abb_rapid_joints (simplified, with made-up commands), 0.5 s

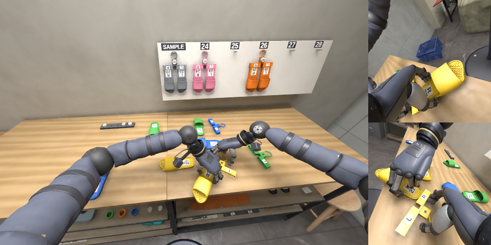R joints 59 58 -70 99 106 -61 -32, 468 -190 17, -25 11 -96, 39 92 0, 60, tips 15 9 124, 24 84 125, 6 84 125, -10 40 66, -21 39 60. L joints 65 12 -78 94 90 -69 -48, 394 -107 18, 5 -2 -100, 53 85 1, 47, tips 15 -16 124, 24 -79 125, 6 -78 126, -10 -43 56, -22 -41 51. Torso joints 670. Base. Head -1 40. Camera 135 -2 541, 77 -1 -64, -2 -100 0
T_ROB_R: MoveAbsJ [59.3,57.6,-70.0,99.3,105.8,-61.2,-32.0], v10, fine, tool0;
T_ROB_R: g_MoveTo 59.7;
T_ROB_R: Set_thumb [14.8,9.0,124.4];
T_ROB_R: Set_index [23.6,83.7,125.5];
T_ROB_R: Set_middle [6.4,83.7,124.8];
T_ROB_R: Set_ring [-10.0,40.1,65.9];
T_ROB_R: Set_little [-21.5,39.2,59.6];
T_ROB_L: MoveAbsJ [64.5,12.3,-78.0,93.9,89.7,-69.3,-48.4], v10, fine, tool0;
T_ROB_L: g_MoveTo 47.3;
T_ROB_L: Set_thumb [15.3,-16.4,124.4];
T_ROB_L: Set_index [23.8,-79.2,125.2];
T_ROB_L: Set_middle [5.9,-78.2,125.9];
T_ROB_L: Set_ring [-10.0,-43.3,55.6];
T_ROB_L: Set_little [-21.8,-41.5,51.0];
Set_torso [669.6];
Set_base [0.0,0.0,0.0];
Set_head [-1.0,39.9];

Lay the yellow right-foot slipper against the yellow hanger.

T_ROB_R: MoveAbsJ [59.2,57.4,-70.1,99.0,105.9,-61.3,-32.2], v10, fine, tool0;
T_ROB_R: g_MoveTo 60.6;
T_ROB_R: Set_thumb [14.9,9.1,124.5];
T_ROB_R: Set_index [23.9,83.9,125.5];
T_ROB_R: Set_middle [6.3,84.4,125.9];
T_ROB_R: Set_ring [-10.1,40.2,65.4];
T_ROB_R: Set_little [-20.8,39.2,58.7];
T_ROB_L: MoveAbsJ [65.0,10.3,-77.5,89.9,90.4,-69.8,-50.5], v40, fine, tool0;
T_ROB_L: g_MoveTo 35.5;
T_ROB_L: Set_thumb [15.9,-29.5,122.4];
T_ROB_L: Set_index [23.4,-72.8,124.6];
T_ROB_L: Set_middle [5.6,-71.9,124.7];
T_ROB_L: Set_ring [-10.2,-43.6,55.3];
T_ROB_L: Set_little [-21.2,-40.8,51.1];
